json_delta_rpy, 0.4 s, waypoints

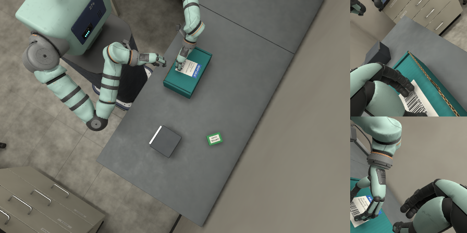R 406 14 1004, 42 21 -88, 78 40 47, 17, tips 13 25 105, 17 54 105, 4 54 105. L 462 108 889, 1 0 -100, -7 100 0, 37, tips 13 -14 104, 18 -64 105, 3 -64 105. Base. Camera 655 -284 1888, -8 14 -99, 87 49 0

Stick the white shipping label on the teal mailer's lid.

{"right": {"position": {"x": 0.7, "y": 0.9, "z": -0.5}, "rotation": {"roll": 0.0, "pitch": 0.0, "yaw": -0.1}, "thumb": {"thumb_x": -0.2, "thumb_y": -0.3, "thumb_z": -0.3}, "middle": {"middle_x": 0.0, "middle_y": -0.5, "middle_z": 0.0}}, "left": {"position": {"x": -0.9, "y": 19.2, "z": 47.6}, "rotation": {"roll": -0.4, "pitch": -0.2, "yaw": 2.4}, "thumb": {"thumb_x": 0.0, "thumb_y": -0.3, "thumb_z": 0.5}, "index": {"index_x": 0.0, "index_y": 0.2, "index_z": -0.6}, "middle": {"middle_x": 0.0, "middle_y": -0.5, "middle_z": -0.2}}, "base": {"forward": 0.1, "left": 0.0, "turn_left": 0.0}}
